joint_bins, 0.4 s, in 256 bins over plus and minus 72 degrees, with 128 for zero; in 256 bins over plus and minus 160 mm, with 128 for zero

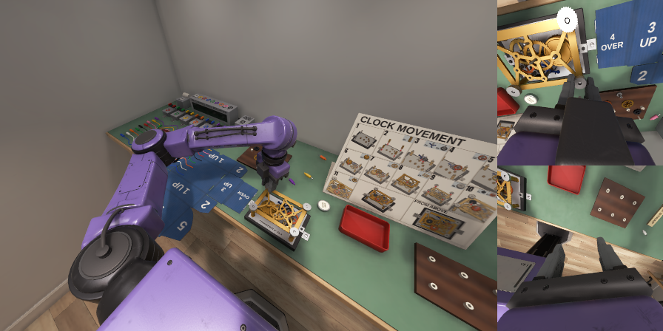R joints 152 58 69 109 75 142 -31, 370 -247 314, 0 0 -100, 46 -89 0, 62. L joints 87 50 103 116 -42 -126 -92, 440 164 90, 0 1 -100, 39 92 1, 23. Torso joints 672. Base. Head 32 46. Camera 118 42 539, 58 37 -72, 53 -85 0

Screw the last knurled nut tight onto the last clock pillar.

127 129 128 129 128 127 129 168 111 124 146 129 131 111 50 0 131 128 128 128 128 128
